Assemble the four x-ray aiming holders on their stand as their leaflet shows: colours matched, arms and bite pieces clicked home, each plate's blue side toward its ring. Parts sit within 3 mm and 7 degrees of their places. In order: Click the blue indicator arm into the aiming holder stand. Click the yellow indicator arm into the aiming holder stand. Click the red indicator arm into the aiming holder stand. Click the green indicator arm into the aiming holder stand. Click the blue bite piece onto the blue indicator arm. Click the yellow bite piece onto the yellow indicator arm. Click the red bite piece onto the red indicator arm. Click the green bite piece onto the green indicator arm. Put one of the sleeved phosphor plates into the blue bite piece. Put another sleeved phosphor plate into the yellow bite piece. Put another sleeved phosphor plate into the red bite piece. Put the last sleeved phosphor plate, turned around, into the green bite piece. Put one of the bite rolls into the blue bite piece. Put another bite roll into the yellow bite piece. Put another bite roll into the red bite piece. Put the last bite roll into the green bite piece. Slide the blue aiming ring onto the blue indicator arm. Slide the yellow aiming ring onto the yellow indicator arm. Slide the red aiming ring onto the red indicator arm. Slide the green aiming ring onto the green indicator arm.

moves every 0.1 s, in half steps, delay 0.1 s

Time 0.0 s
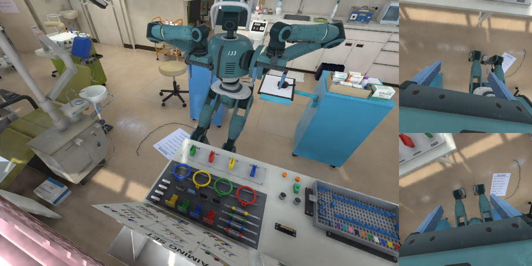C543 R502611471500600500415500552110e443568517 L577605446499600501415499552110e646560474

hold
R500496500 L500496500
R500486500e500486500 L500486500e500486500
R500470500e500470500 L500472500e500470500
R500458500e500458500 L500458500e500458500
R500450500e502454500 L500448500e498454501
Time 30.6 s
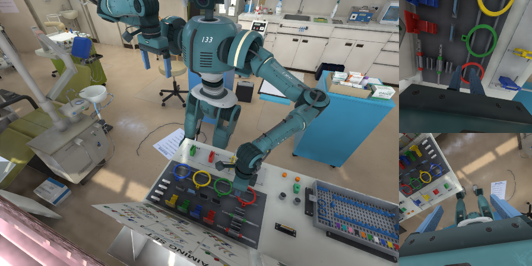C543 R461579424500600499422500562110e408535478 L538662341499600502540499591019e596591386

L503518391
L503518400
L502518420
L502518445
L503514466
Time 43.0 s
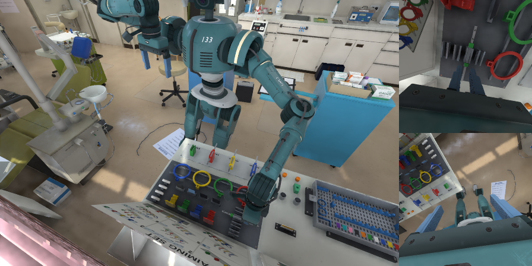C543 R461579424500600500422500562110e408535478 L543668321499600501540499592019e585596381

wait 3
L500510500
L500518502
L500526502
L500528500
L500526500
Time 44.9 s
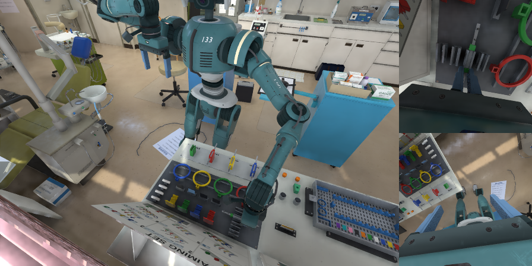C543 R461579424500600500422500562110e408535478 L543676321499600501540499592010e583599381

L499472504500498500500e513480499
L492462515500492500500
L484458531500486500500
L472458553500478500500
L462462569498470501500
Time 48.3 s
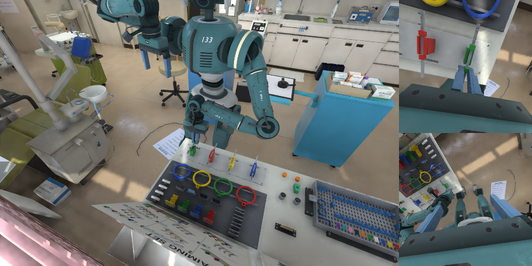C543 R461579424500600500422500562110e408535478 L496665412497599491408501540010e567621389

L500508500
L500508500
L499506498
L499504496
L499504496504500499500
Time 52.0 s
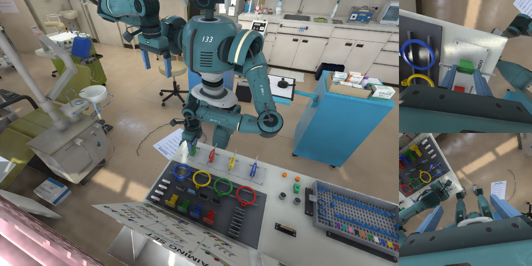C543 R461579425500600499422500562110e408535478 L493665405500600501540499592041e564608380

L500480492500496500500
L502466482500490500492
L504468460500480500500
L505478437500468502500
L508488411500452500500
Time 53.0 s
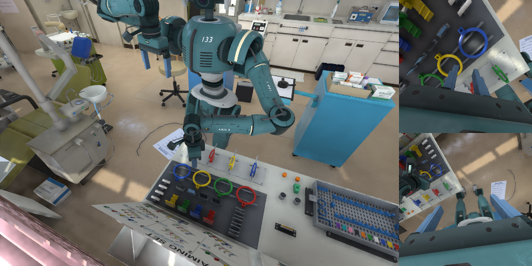C543 R461579424500600499422500562110e408535478 L495659373500600501477499597033e570601378

L510510385498422500500e483498496
L510512387498426501500
L510514395498436501500
L508514409498448500500
L506514429498464500500
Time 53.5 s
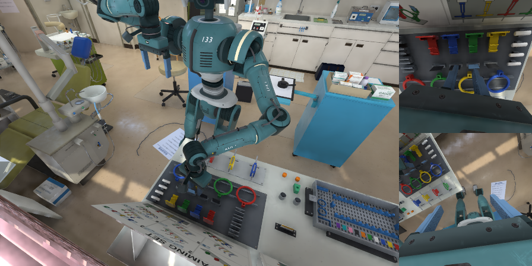C543 R461579424500600500422500562110e408535478 L498662343500600501420499560033e565601377

L503514449498476500500
L502510469498486500500
L500506484500492500500
L501504490
hold
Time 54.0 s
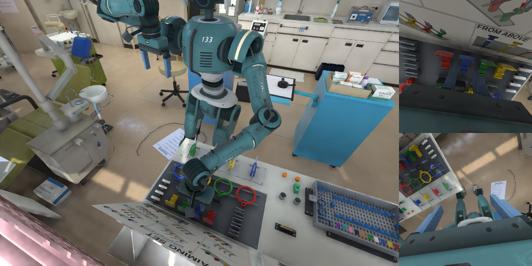C543 R461579424500600500422500562110e408535478 L499665330500600501409500541033e557601376

L500502498498500500500
hold
L500500500
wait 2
L500512500
L500524500
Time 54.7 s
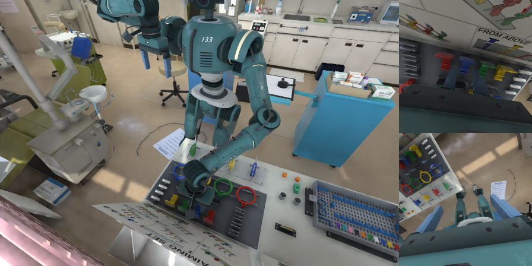C543 R461579424500600500422500562110e408535478 L499665330500600500408500540033e557601376

L500534500
L500538500
L500534500
L500526500
L500514500
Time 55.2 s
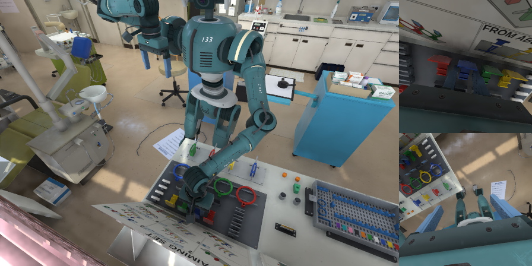C543 R461579424500600500422500562110e408535478 L498673330500600500408500540033e555604377

hold
L500500500
L500500500500500500467
hold
hold
hold
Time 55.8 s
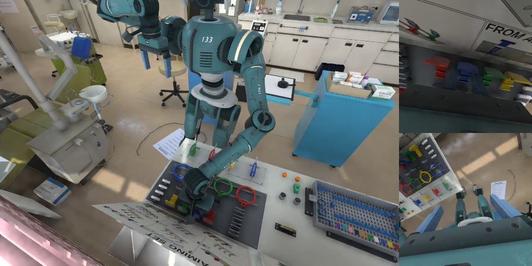C543 R461579424500600500422500562110e408535478 L498675330500600500408500540024e554605377

hold
hold
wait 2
L500486500
L504468501
L511444505
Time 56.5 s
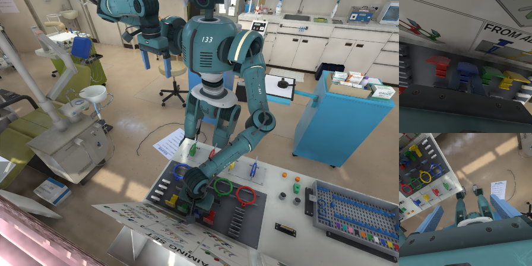C543 R461579424500600500422500562110e408535478 L498673330500600500408500540021e555605377

L520426511
L532412520
L546408528e571460497
L559410536
L566416541
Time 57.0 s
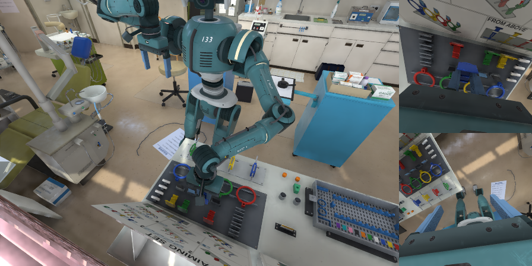C543 R461579424500600500422500562110e408535478 L507652335500600499409500540021e568598376

L571426547
L577434548
L584442552
L588452553
L589468556
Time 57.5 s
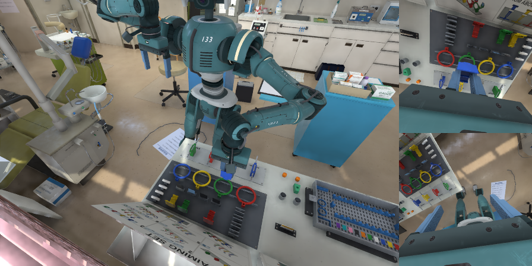C543 R461579424500600500422500562110e408535478 L528633347500600499409501540021e591587382

L587486555
L582508552
L573528545
L562552538
L550570531
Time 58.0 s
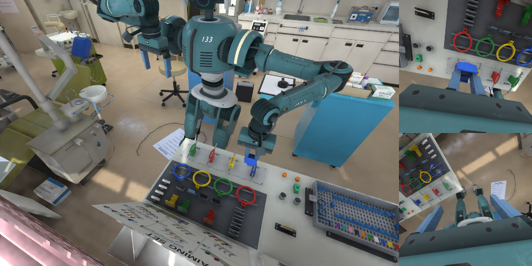C543 R461579425500600500422500562110e408535478 L549635360501600500408500540021e612570397

L536584521
L525590515
L515576508
L505554503
L501534502
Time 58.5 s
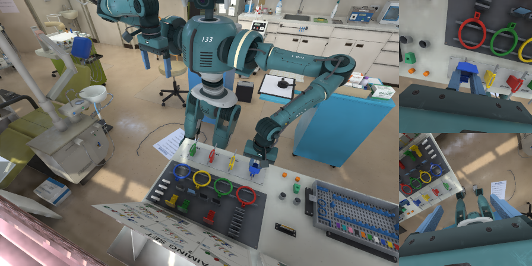C543 R461579424500600500422500562110e408535478 L557655365500600501408500540021e614567400

L500520500
L500510500
L502506500
hold
hold
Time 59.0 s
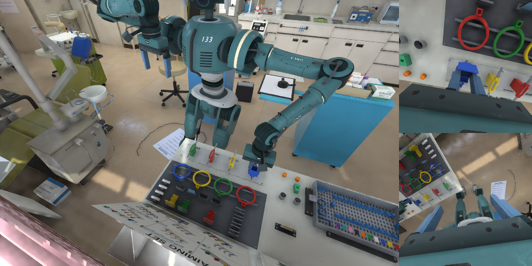C543 R461579424500600500422500562110e408535478 L557660365500600501408500540021e613569399

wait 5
L498504500502500500500
L498508500
L500510500
L500512500
L500512500
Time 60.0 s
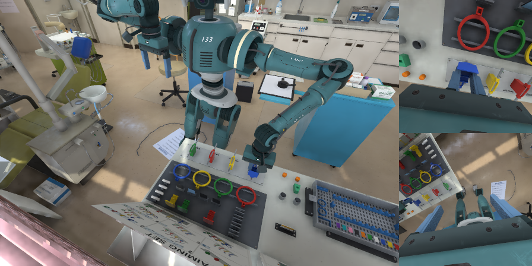C543 R461579424500600500422500562110e408535478 L557661365500600502408500540021e613570398

L500512500
L500514500
L500516500
L500518500
L500524500
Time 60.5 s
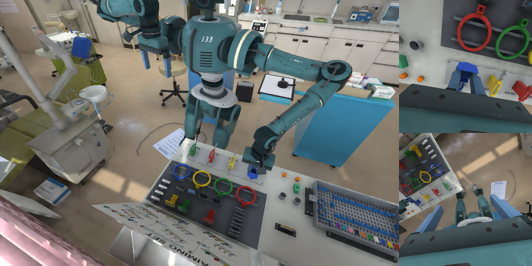C543 R461579425500600499422500562110e408535478 L557663365500600501408500540021e613571398

L500524500
hold
L500516500
L500508500
L500502500
L500496500
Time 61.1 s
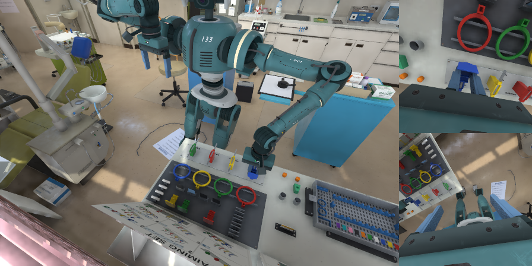C543 R461579425500600499422500562110e408535478 L557664365500600501408500540021e612571398

L500494500
hold
hold
L500494500502500500512
hold
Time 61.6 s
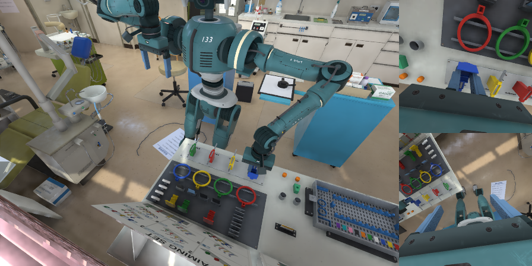C543 R461579424500600500422500562110e408535478 L557663365500600501408500540023e613571398

hold
hold
hold
hold
L498486500
L499470498
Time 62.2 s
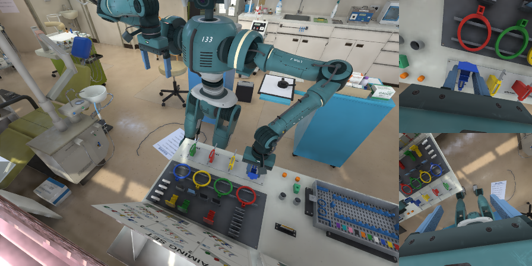C543 R461579424500600500422500562110e408535478 L557663365500600502408499540033e613570398

L491452496
L479440493
L460440488
L443452481
L421470476
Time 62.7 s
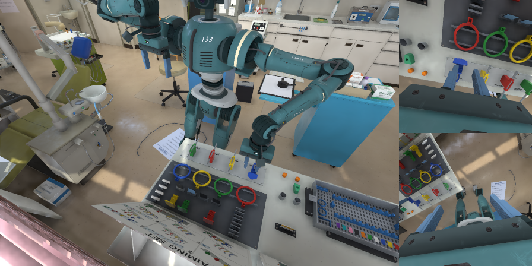C543 R461579425500600500422500562110e408535478 L551649363500600502408499540033e613569398

L403482469e442572444
L393496467e423574439
L391508466e409568442
L391518466e404560449
L391522466498500500500
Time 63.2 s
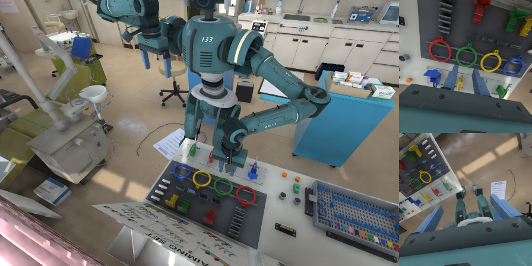C543 R461579424500600499422500562110e408535478 L524647355500600502408500540033e596587384

L393526467
L395532467
L395536467
L397538468
L403540469498500501500
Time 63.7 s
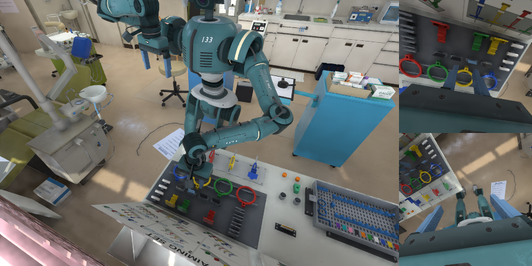C543 R461579424500600500422500562110e408535478 L495655346501600502408500540033e567598376

L410540471
L431536478
L453528484
L472520489
L484512492
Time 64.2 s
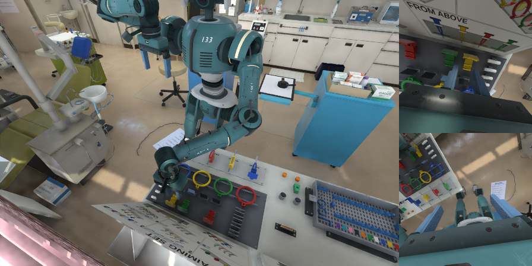C543 R461579424500600500422500562110e408535478 L476664341501600501408500540033e542602377

L493506496
L497504497
hold
hold
L500500500
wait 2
L500512502
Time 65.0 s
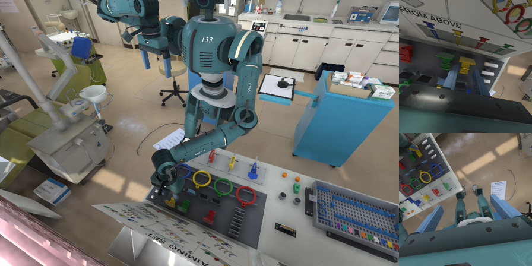C543 R461579424500600500422500562110e408535478 L474665340500600500408500540033e539602378

L500524502
L500534500
L500538500
L500536502
L500526500
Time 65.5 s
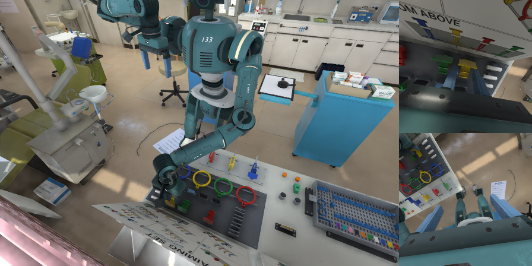C543 R461579424500600500422500562110e408535478 L474671340500600501408500540033e537605379

L500512500
L500504500
hold
L500500500500500500467
hold
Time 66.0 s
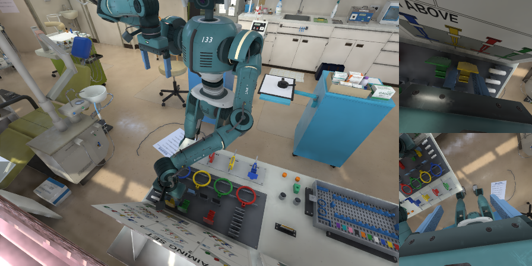C543 R461579424500600500422500562110e408535478 L474675340500600501408500540033e536606380

hold
hold
hold
hold
L500486500
L502468500
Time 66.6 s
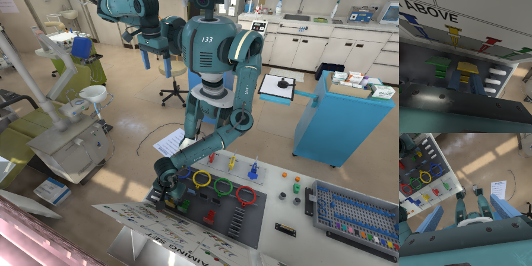C543 R461579424500600500422500562110e408535478 L474675340500600501408500540021e536606380

L509444504e529476485
L520424511
L536412521
L548408529
L559410536
